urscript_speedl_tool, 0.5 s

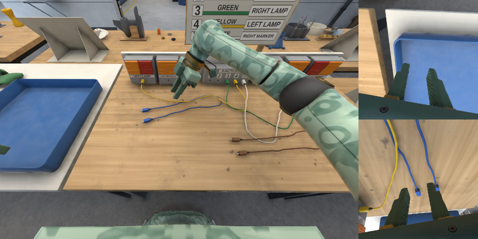R -16 336 382, -47 87 -13, 27 0 -96, 30. L -472 300 132, 3 99 15, -98 0 19, 30. Base. Head 0 53. Camera 427, 0 80 60, 100 0 0

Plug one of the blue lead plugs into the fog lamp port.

speedl(in_tool([0.000, 0.000, 0.000, 0.00, 0.00, 0.00]), a=5) # right
rq_move(186) # right
speedl(in_tool([0.000, 0.000, 0.000, 0.00, 0.00, 0.00]), a=5) # left
rq_move(186) # left
set_base([-0.011, 0.142, 0.000])
set_head([0.00, 0.00])
